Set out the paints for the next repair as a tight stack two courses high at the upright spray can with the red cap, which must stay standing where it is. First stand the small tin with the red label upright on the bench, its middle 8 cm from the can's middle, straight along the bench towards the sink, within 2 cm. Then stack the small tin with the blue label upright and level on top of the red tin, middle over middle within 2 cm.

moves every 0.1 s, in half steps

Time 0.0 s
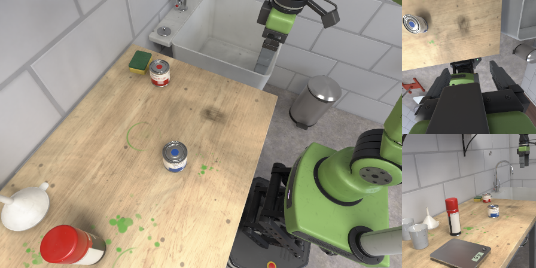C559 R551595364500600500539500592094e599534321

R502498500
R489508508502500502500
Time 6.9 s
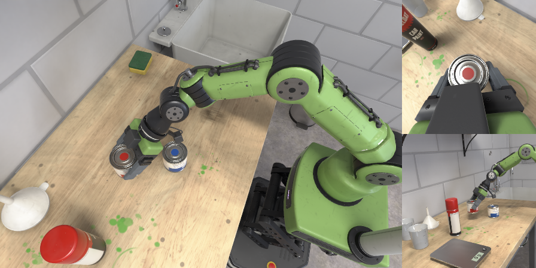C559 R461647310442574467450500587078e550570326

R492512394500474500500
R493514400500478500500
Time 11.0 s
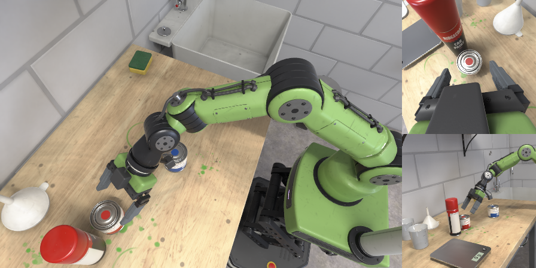C559 R461643285450574456434500575094e548570317

hold
hold
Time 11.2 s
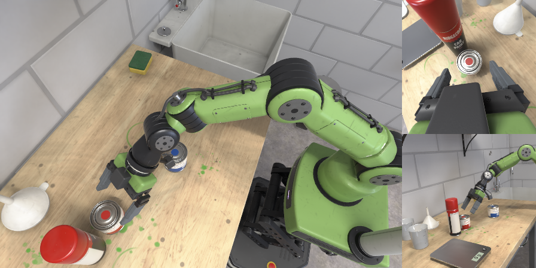C559 R461643285450574456434500575094e548570317

R522494526500506498500
R544490553503514496500
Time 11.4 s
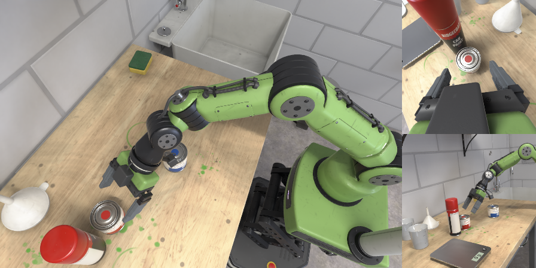C559 R464643288449575457436500577094e549569317

R561482576505524495500
R568480583505532493500
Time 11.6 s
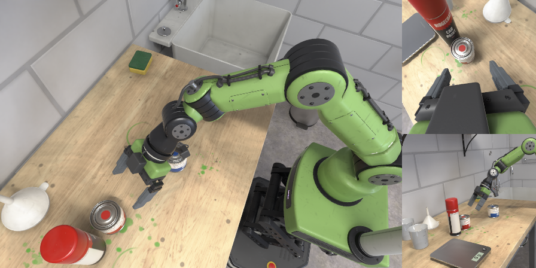C559 R470641297447577464444500583094e553562319

R570486588505536493500
R572494586505536491500
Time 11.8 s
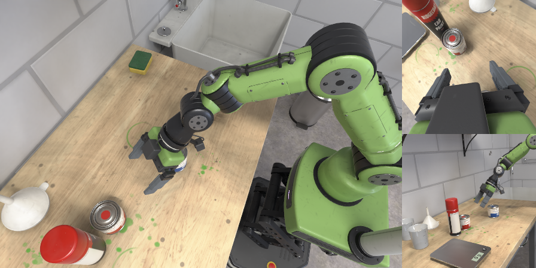C559 R477640306445579472455500589094e559555319

R574502586503536490500
R574506586503534490500
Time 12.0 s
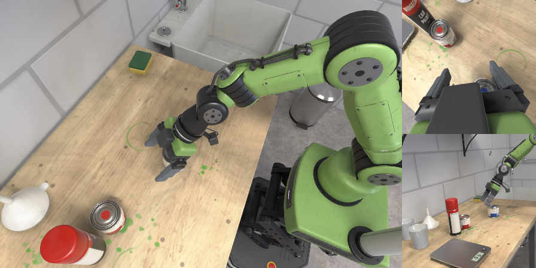C559 R485641315444581481467500595094e565551320

R565510575503526492500
R552512558501520494500
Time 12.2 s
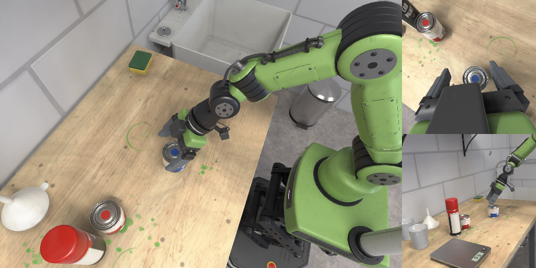C559 R492642322445582486476500597094e568548321

R528510531501510496500
R510504512
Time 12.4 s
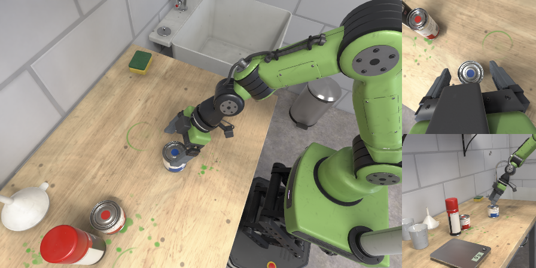C559 R494643324445583488479500598094e569547322

hold
hold
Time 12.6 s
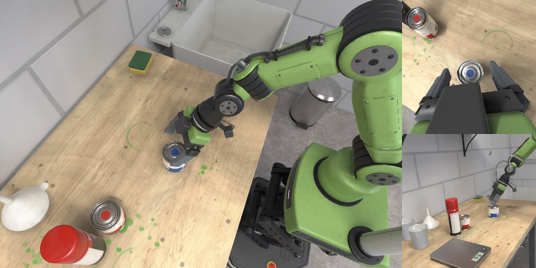C559 R494643325445583488479500598094e569548322

R504520501
R504544501
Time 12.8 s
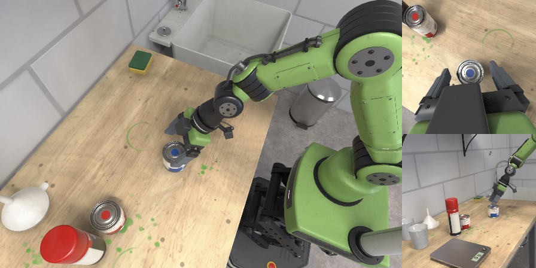C559 R494646325446583488479500598094e568548322

R504560503
R504560503
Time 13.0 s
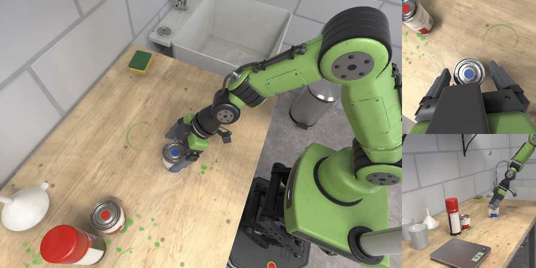C559 R494653325446583488478500598094e565552323

R504552503
R504538501
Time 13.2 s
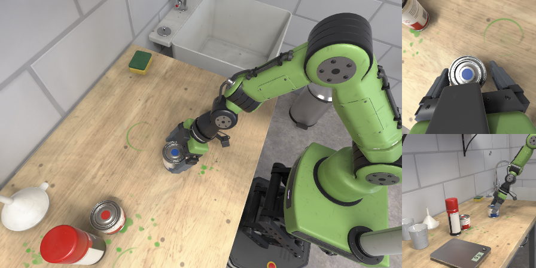C559 R494659325446583488478500598094e561555325

R504518501
hold
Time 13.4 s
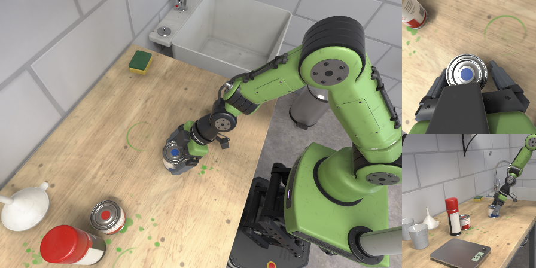C559 R494660325445583488478500598094e560557325

hold
R502498500500502500470
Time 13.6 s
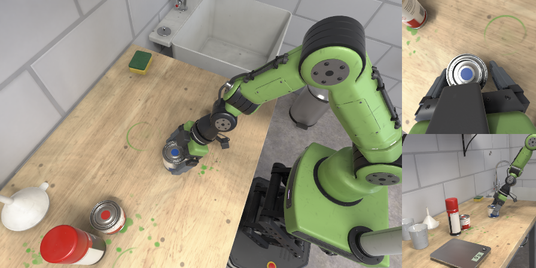C559 R494660325445583488479500598094e560557325

R502498500
R502498500500500500500
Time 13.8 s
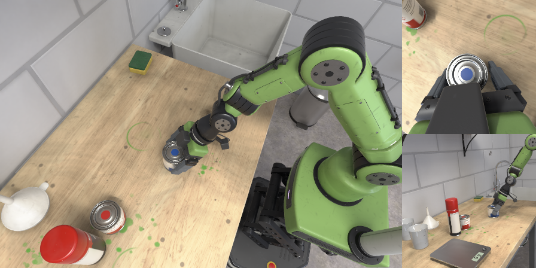C559 R494660325445583488479500598081e560557325

hold
hold
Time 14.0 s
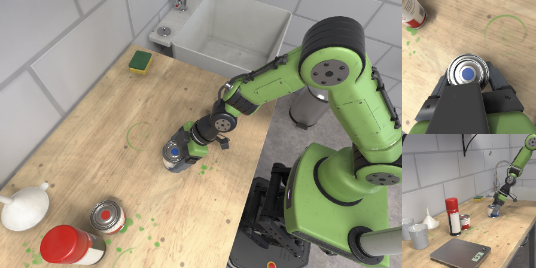C559 R494660325446583488479500598077e560557325

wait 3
R491478491500496500500
R479458477500492500500
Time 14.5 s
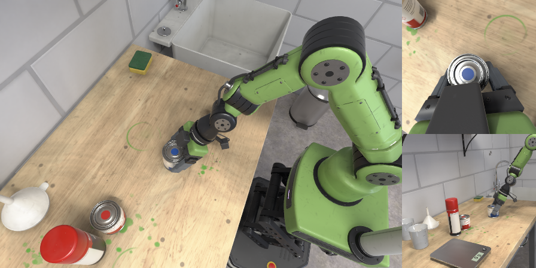C559 R493659324446583488478500598077e560556325

R463440454500486502500
R451434438500482502500
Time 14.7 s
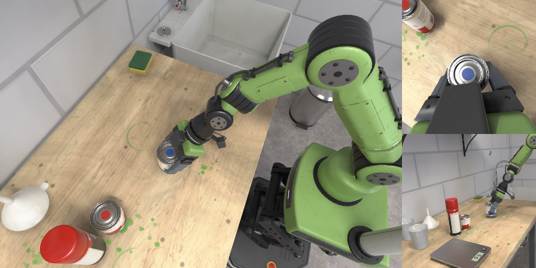C559 R489654320446583485474500596077e561554322

R440432428500478502500
R436436428500476502500
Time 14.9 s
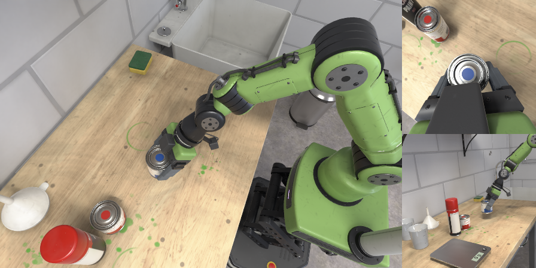C559 R483647312448583481466500594077e561554319

R435438425500474502500
R435442423500474502500
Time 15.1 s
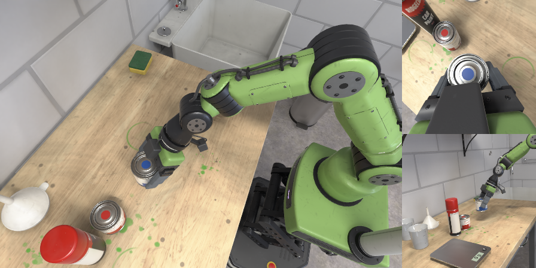C559 R476641304450583476457500590077e559555317

R433454421500476502500
R433470423500478502500
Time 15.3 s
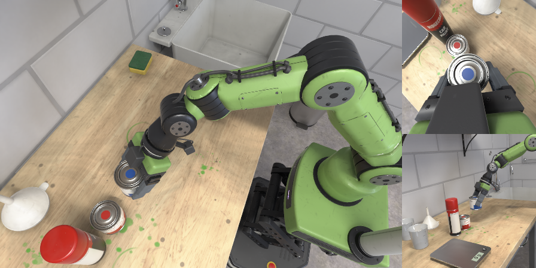C559 R469636296452583472449500586077e555559315

R442484432500484502500
R455494451500490502500
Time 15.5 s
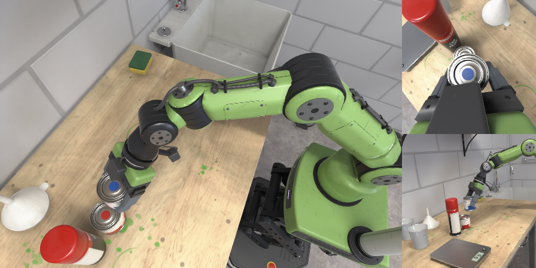C559 R462635288454583469443500583077e550566312

R478496474
hold
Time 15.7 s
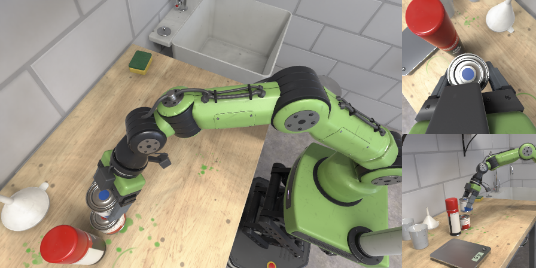C559 R458635284455583468442500581077e548569311

hold
R504494503
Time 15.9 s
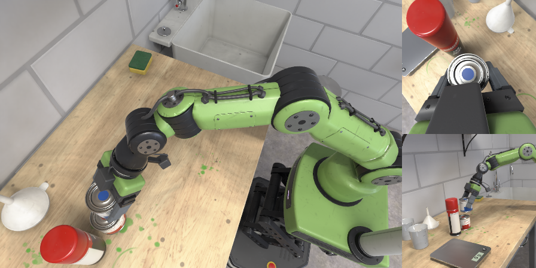C559 R459635284454583468442500581077e548569311

R500496498
R492506489500498500500
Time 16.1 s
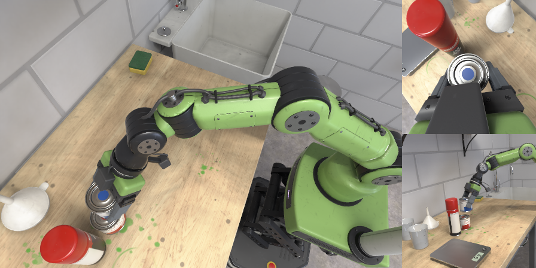C559 R458635284454583468442500582077e548569311

R485514479
R485522478
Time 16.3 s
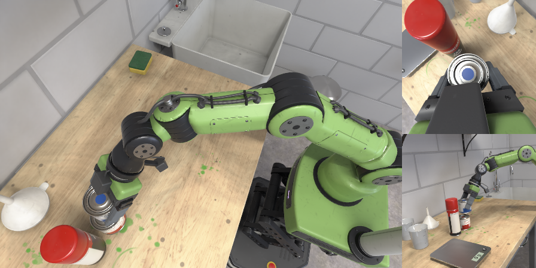C559 R457637283455583468441500581077e546573310

R489520480
R494516489
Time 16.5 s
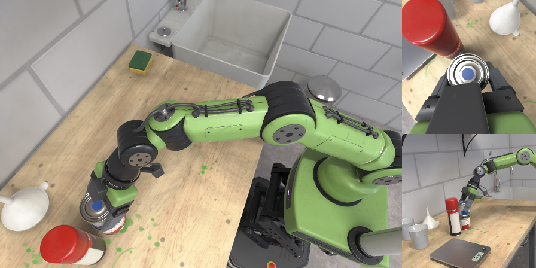C559 R455639280455583467441500581077e544576308

R498510498
R502504500
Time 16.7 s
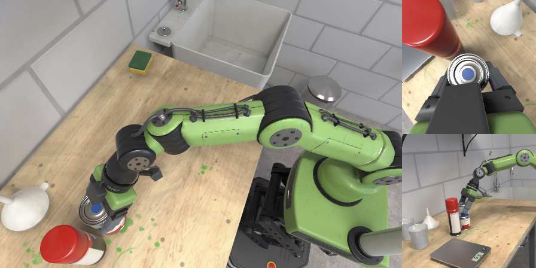C559 R454642279455583467441500581077e543577308

hold
R504496501
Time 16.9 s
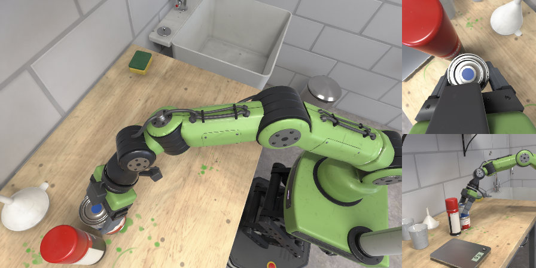C559 R454642279455583467441500581077e543577308

hold
R504496503500500500517
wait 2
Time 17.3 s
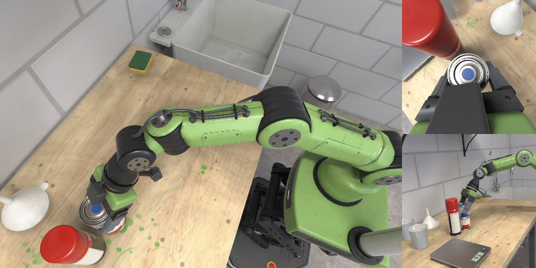C559 R454642279455583467441500581077e543577308

hold
R504498501
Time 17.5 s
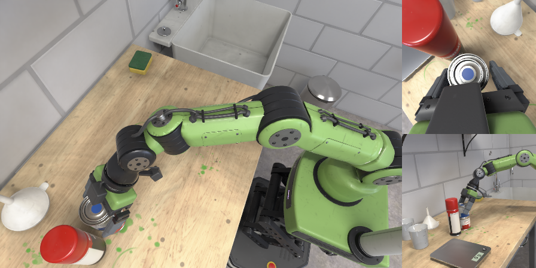C559 R454642279455583467441500581094e543577308

hold
R504494501
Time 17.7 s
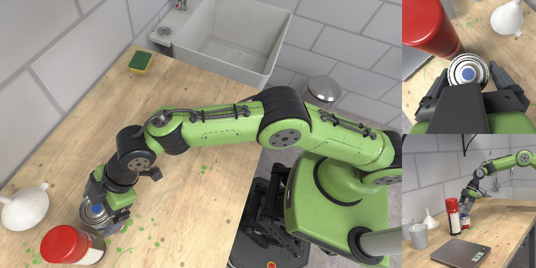C559 R454642279455583467441500581094e543577308

R513474508
R522450515
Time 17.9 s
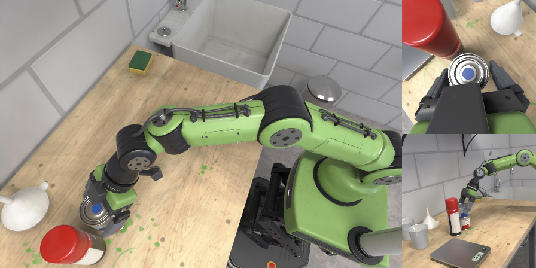C559 R455641280455583467441500581094e544576308

R531426523
R537408526
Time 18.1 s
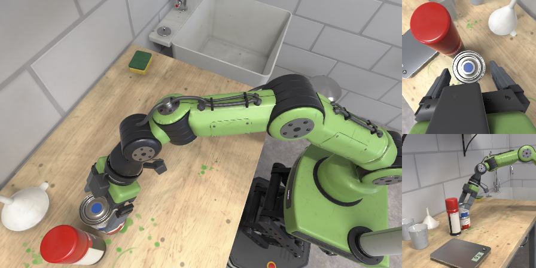C559 R457633282455583468442500581094e547570309

R540400526
R538400526
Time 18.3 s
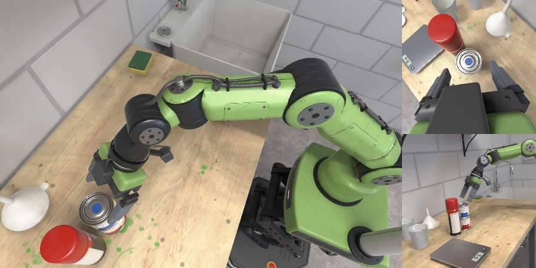C559 R461623285454583468442500581094e552563311

R535410524
R528426518
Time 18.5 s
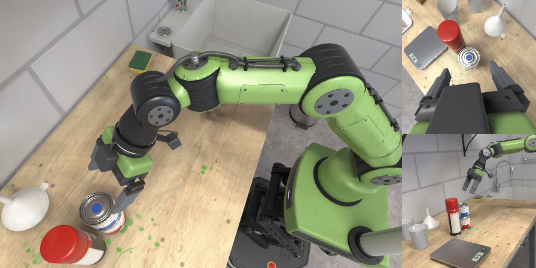C559 R465613287454583468442500581094e556558313

R517456511
R507484505
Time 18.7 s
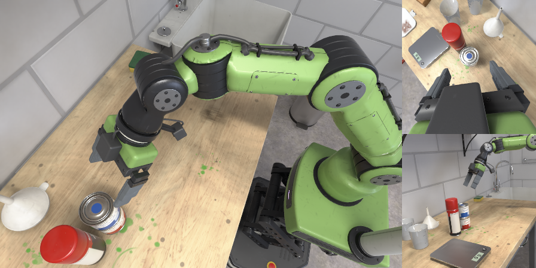C559 R467608288455583468441500581094e557557314

hold
hold
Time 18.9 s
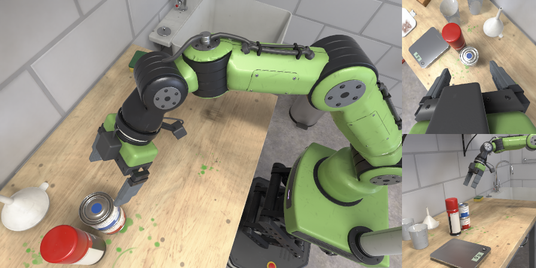C559 R466608289455583468441500581094e557557314

hold
hold
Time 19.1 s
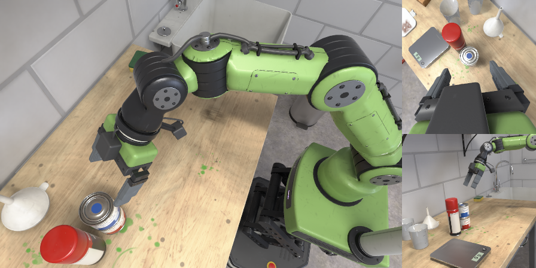C559 R466608288455583467441500581094e557557314

R504496501
hold
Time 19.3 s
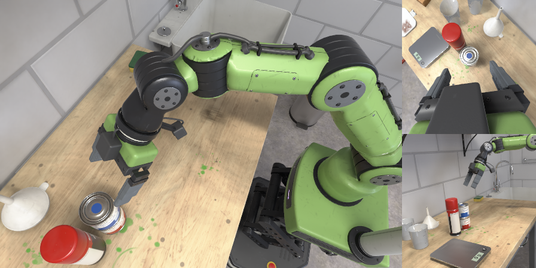C559 R467608289455583467441500581094e558557314

hold
hold
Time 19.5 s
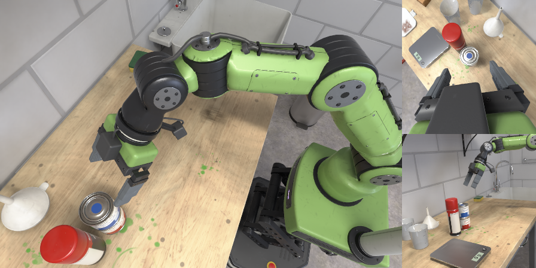C559 R467608288455583467441500581094e558557314

hold
hold
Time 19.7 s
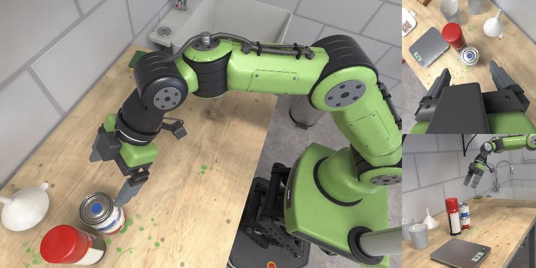C559 R467608288455583467441500581094e558556314

done
